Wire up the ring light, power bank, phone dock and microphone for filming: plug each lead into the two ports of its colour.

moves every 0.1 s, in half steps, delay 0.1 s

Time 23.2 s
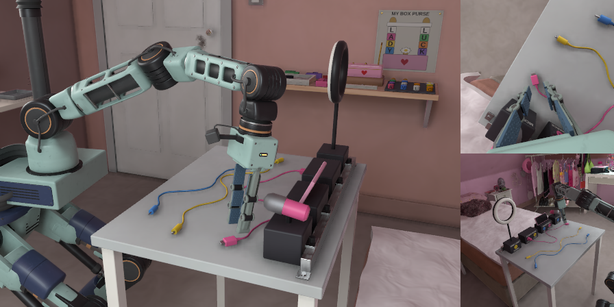C519 R504606458484598493458500591033e458539531

R493506494498502500500
R491512494
R489516493
R490520491500500502500
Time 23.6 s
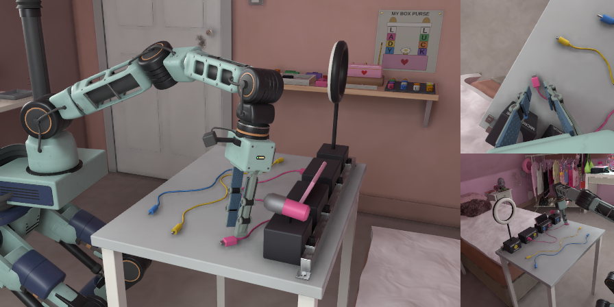C519 R502608457484598492459501591033e458539531

R490520491
R493518494
R495514497
R498510500
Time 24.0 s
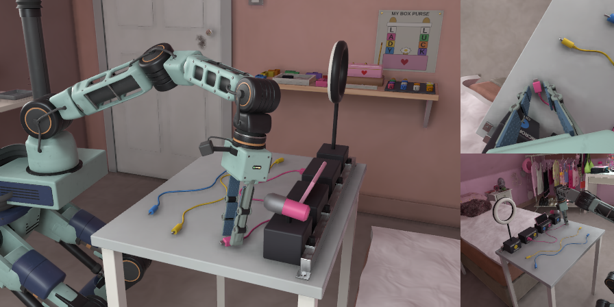C519 R501612456483598492459500591033e458540531

R500506500
R500502500
hold
R500500500500500500467
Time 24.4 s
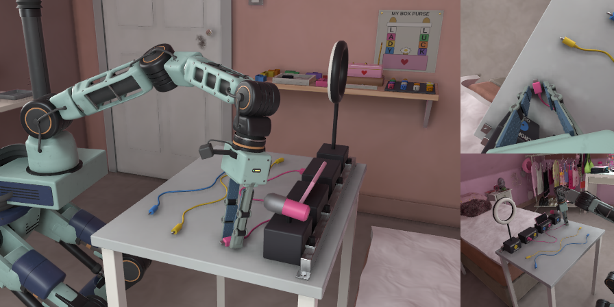C519 R500613456483598492459500591033e459540532

R500500500
Re503506503
hold
hold
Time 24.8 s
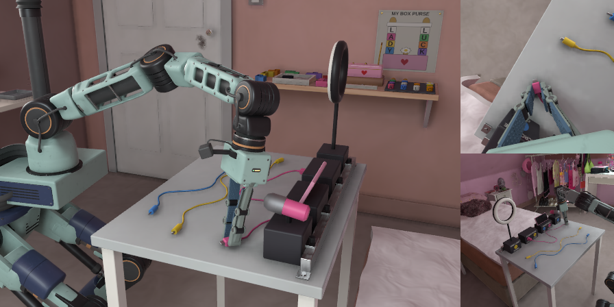C519 R500613456483598492459500591017e459541532

hold
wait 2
R500496500
R500492502
R501488502500494500500
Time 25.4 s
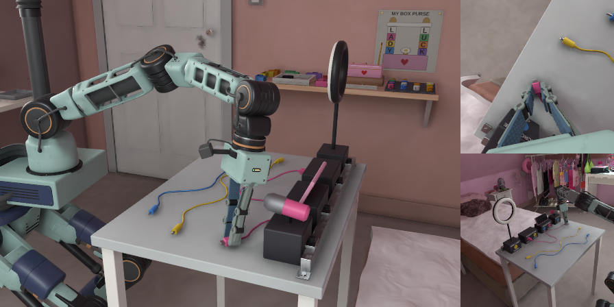C519 R500613456483598492459500591017e459541532

R501484502500484500500
R503480505500474500500
R502476507500466500500
R503478511500464500500
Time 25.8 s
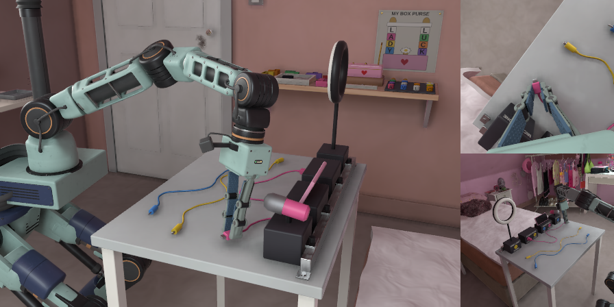C519 R501609457485598490446500584017e458538534

R505480514500464500500
R506482516500462500500
R506486516500462500500
R507490520500462500500
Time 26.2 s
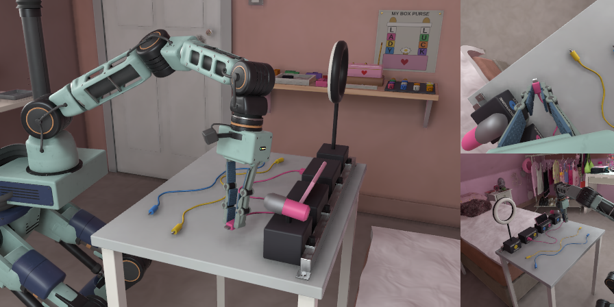C519 R502605460488598486425500566017e456532538

R507490522500462500500e491482529
R507492520500464500500
R507494520500464500500
R507496522500462500500
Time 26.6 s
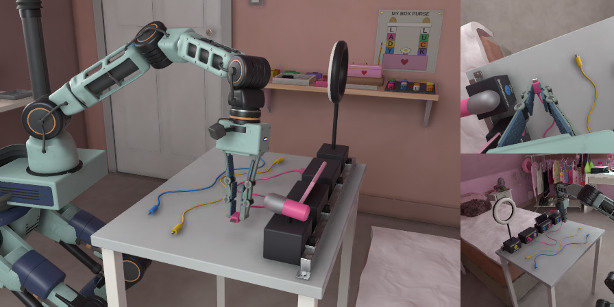C519 R504603464493598483409501542017e454528544

R509496523500462500500
R509498523500462500500
R509500523502462500500
R507498522500462500500
